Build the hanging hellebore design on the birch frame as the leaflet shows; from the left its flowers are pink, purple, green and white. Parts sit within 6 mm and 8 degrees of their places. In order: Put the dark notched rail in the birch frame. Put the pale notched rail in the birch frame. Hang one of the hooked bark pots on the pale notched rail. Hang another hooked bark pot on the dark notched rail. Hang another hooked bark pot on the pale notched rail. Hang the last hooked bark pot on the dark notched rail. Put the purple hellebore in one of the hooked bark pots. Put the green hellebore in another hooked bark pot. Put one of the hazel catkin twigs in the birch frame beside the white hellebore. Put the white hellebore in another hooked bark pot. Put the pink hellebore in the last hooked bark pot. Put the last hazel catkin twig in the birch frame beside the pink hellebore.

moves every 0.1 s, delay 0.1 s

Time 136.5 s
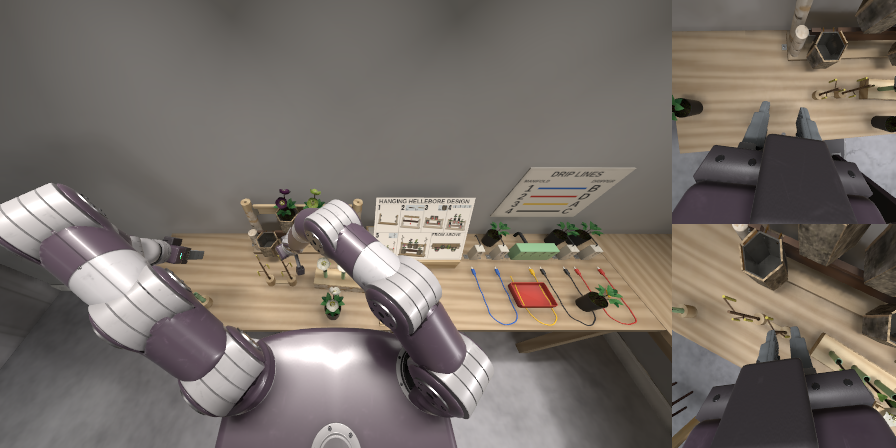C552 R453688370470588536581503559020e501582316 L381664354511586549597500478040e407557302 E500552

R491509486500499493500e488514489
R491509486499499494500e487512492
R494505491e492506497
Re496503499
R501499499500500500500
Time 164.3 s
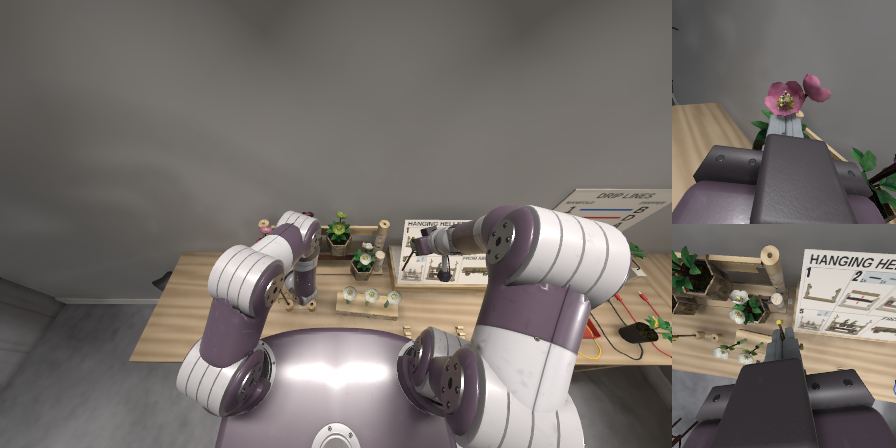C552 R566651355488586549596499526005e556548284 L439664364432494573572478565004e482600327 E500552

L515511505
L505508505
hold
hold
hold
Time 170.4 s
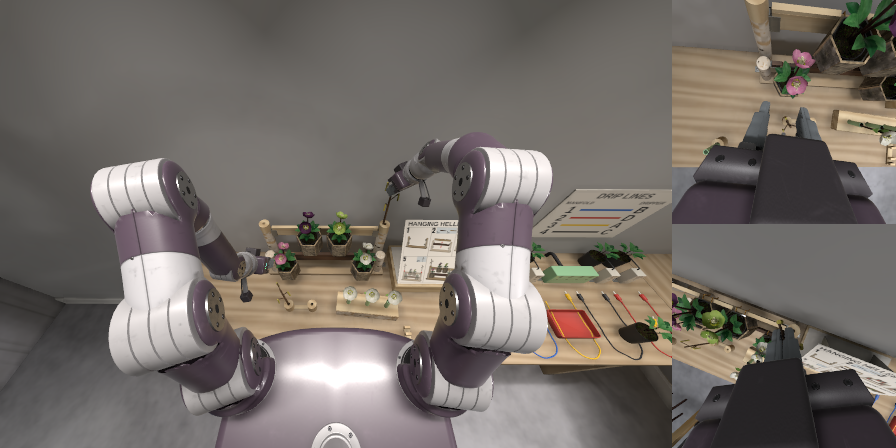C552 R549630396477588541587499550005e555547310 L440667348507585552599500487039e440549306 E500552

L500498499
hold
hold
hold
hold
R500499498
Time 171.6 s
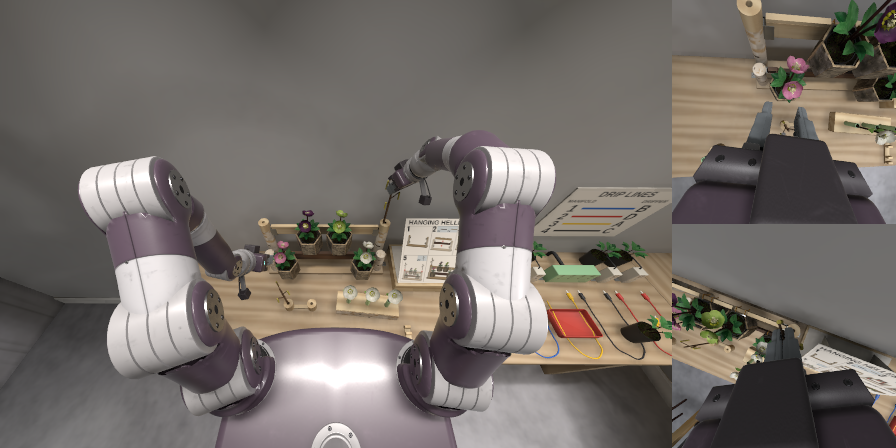C552 R548628396477588542587499550005e554547309 L442663351510581557599500484033e440548305 E500552

L517502517519500498500
L517502516520500498500
L515501513520500497500
L513499509520500497500
L512498507520500497500
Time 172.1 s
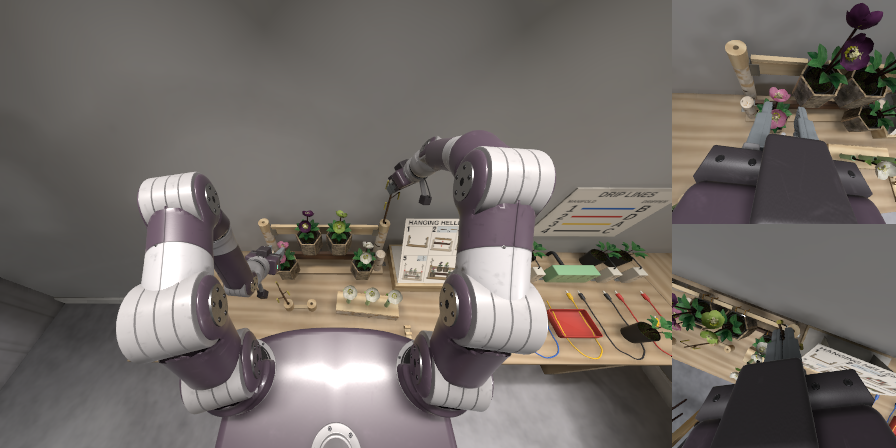C552 R548628396477588541587499550005e554547309 L450665359512558580599501484033e442561314 E500552

L513498506521500497500
L515498506521500498500
R500499499 L517497505520500498500
L519497505520500498500
L520497504520500497500
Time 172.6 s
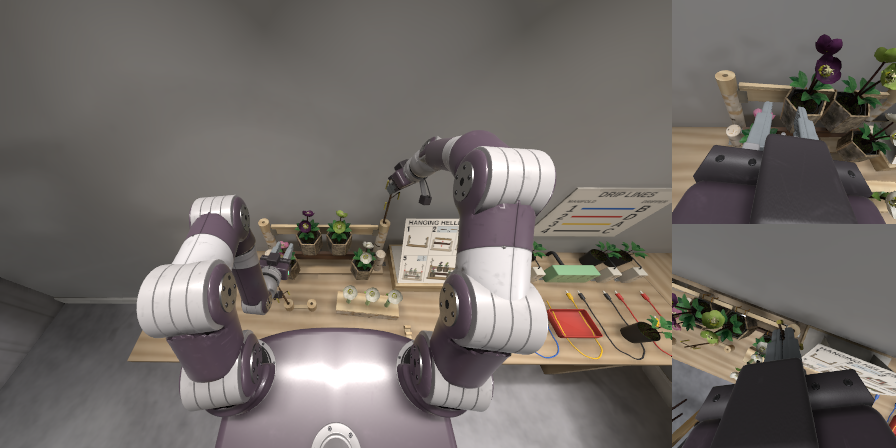C552 R548628396477588541587499550005e554547309 L458664363514526596599503485033e447580322 E500552

L523498503519500497500
Re500500501 L525498502518500498500e536535496
Re500499501 L524498501515500499500e534527490
Re500499501 L521498500511500499500e527518488
L512499500506500499500
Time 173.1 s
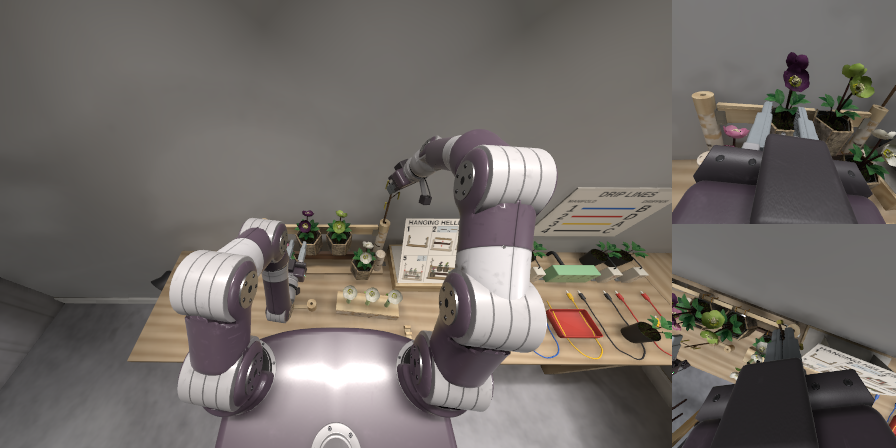C552 R548628396477588541587499550005e554546309 L470663365514496599599504486033e462598322 E500552

L504499499
hold
hold
hold
hold
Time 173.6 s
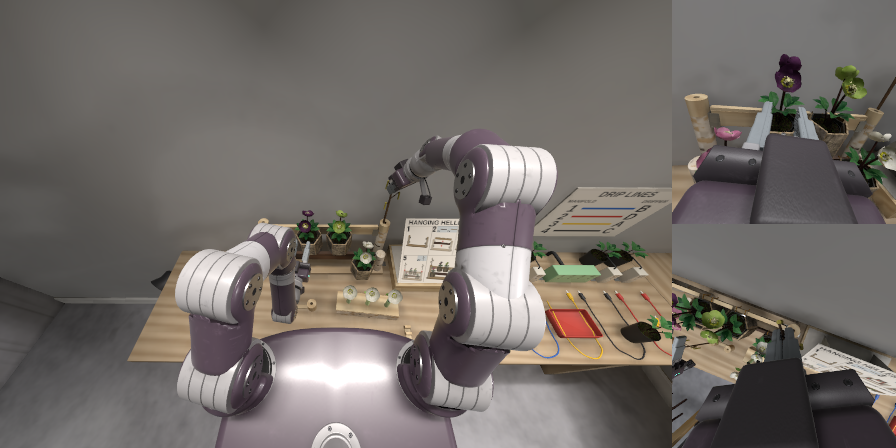C552 R548628396477588541587499550005e554546310 L472663365514492599599503486033e467600320 E500552

L500498509500502500500e493496500
Re500501500 L501496519500503500500e487493499
L501495524e491493501
Re500500501 L503496524500501500500e497495503
L504498523
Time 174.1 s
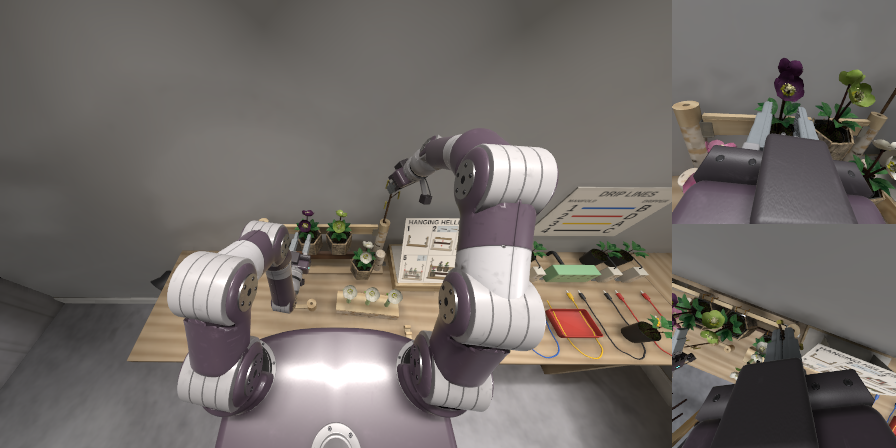C552 R548627396477588542587499550005e554546309 L472661373517492598599503484033e464598321 E500552

L504498523
L504497524
L504497523
L504498520
L503498515
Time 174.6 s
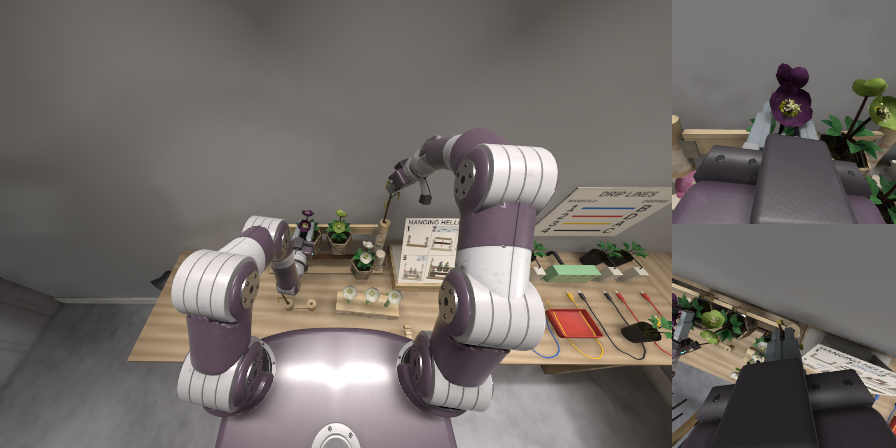C552 R548627396477588541587499550005e554546309 L475660386517492598599503483033e464597323 E500552

L501499508
hold
hold
L500499498500500500466
hold
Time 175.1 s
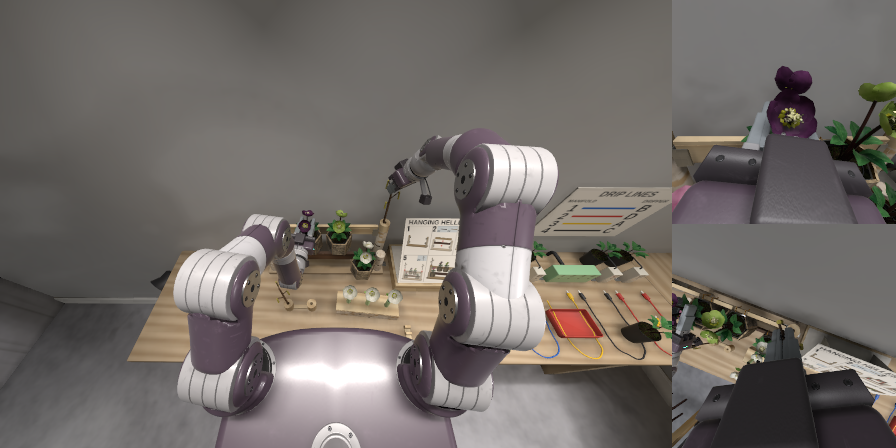C552 R548627395477588541587499550005e554546309 L475660390517492598599503483033e464597324 E500552

hold
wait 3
L499496498
L499494498500499499500
L499495497
L499499496
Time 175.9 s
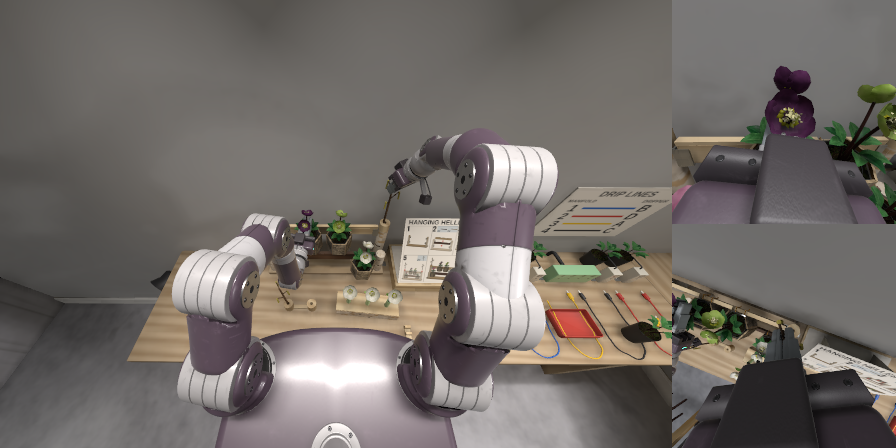C552 R548627396477588541587499550005e554546309 L475659389517493598599503484009e464596323 E500552

L499502497
L499503498
L500501499500499500500
L500500499
hold
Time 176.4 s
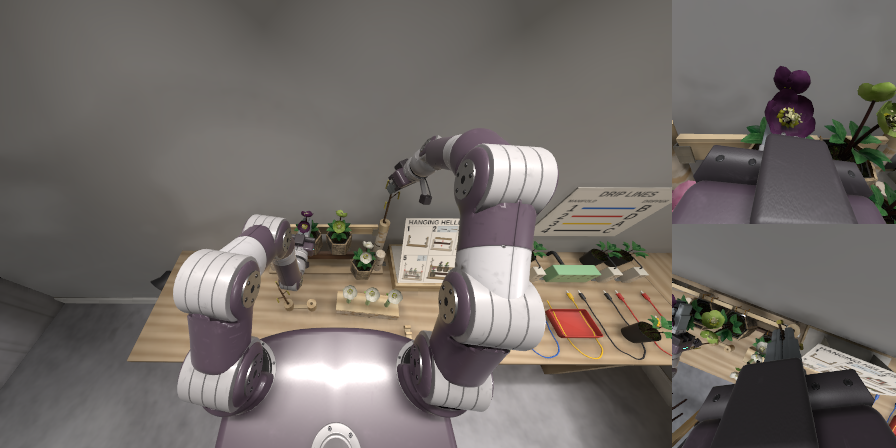C552 R548627396477588541587499550005e554546309 L475660388515492598599503485009e465597324 E500552

hold
L499499499500500499517
hold
hold
hold
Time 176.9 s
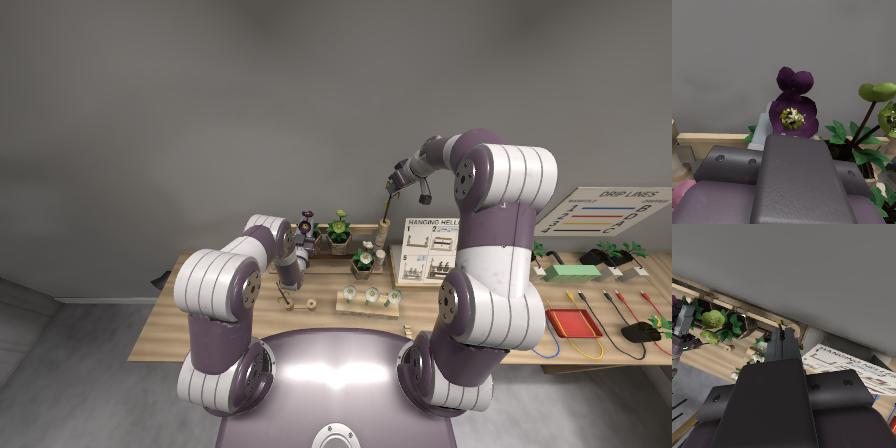C552 R548627396477588541587499550005e554546309 L475660389515492599599502485026e465597324 E500552

L499500492
L497501481
L496501472
L495501467
L494502465
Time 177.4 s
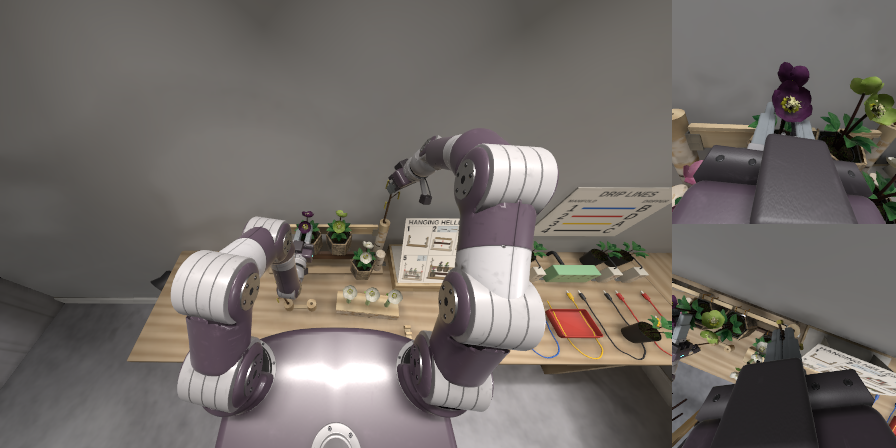C552 R548627395477588541587499550005e554546309 L474661380515493599599502485026e465597322 E500552

L494502465e498506490
L492502469500500500494e496504488
L489501475498499500500e492500489
L480501484494497499500
L469501493490494499500
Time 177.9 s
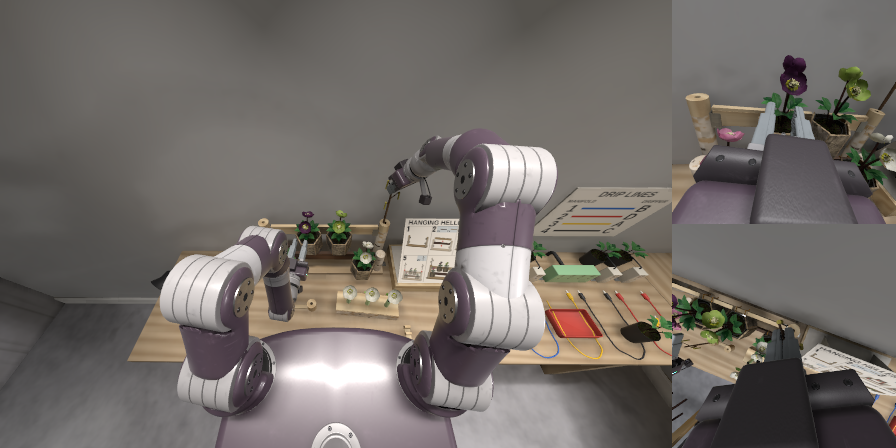C552 R548628396477588541587499550005e554546310 L469663365514495599599502486026e463599317 E500552

L464502498486491499500
L467502498485490498500
L473503495484489498500
L478503494484489498500
L483504493485489497500
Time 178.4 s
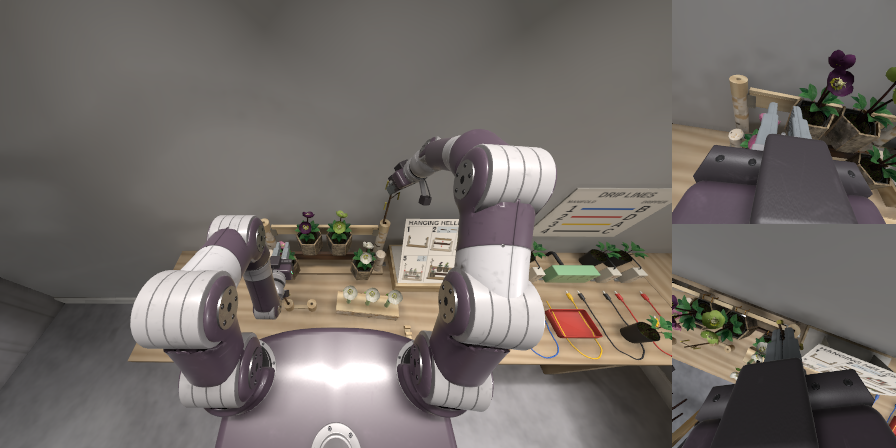C552 R548628396477588541587499550005e554546310 L454665364499520598600497502020e454587316 E500552

L486505492485489496500
L490506491485488496500
L493506490485489496500
L497506488485489495500
L499506486484490494500
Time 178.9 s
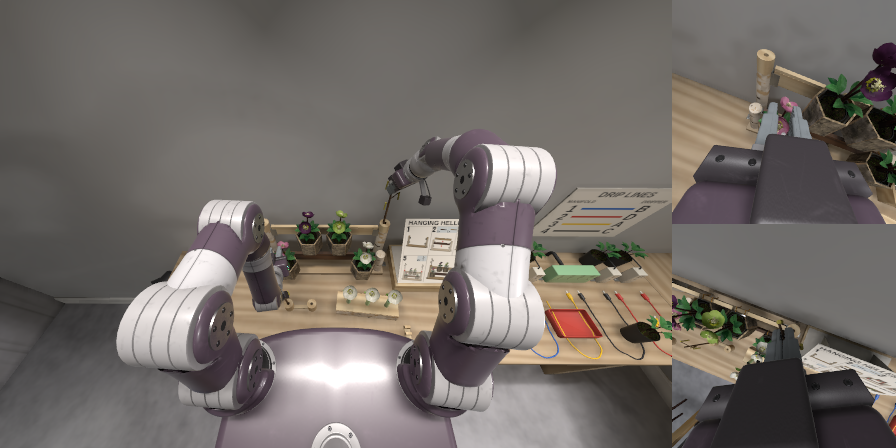C552 R548628396477588541587499550005e554546310 L448668359484546587597493522020e457574313 E500552

L502508484484490494500
L503509484485491493500
L504511483485492493500
L504514482484492493500
L503517479483493493500
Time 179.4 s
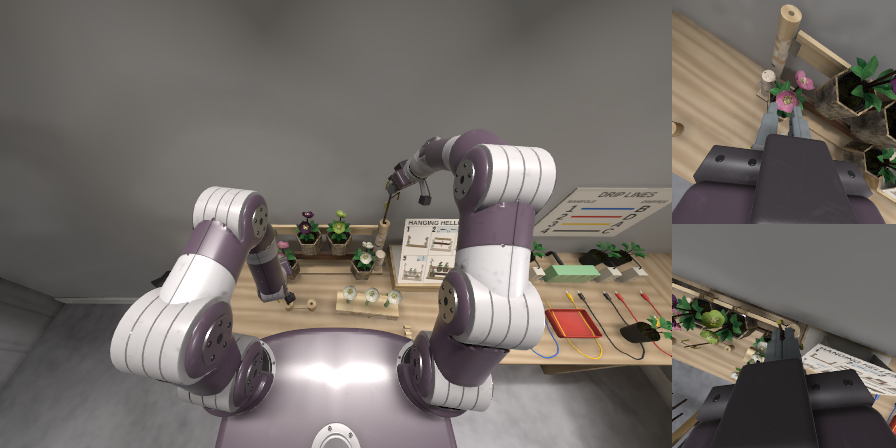C552 R548628396477588541587499550005e554546310 L449673352478570568591490540020e461564310 E500552

L503520477483493493500
L502524475484494494500
L502528473484494494500
L501528473486495495500
L500524478489496497500
